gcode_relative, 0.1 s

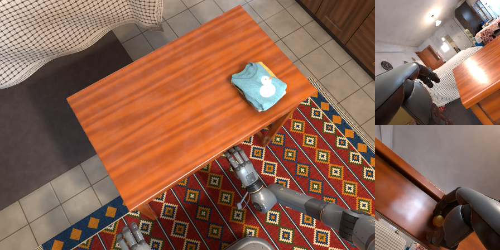R 541 -173 675, 97 3 -25, 25 2 97, 36, tips 17 21 124, 26 73 124, 6 75 124, -15 73 121. L 436 244 869, 57 4 -82, -82 -6 -58, 79, tips 16 1 123, 28 -94 125, 6 -95 125, -17 -94 121. Base. Camera 348 120 1834, 31 -18 -93, -53 -85 -1

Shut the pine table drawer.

T1 G91 G1 X0.3 Y0.1 Z0.5 A0.0 B0.0 C0.0 S47.7
T1 M100 (index) 0.3 1.5 0.7
T2 G91 G1 X0.0 Y0.0 Z0.0 A0.0 B0.0 C0.0 S79.2
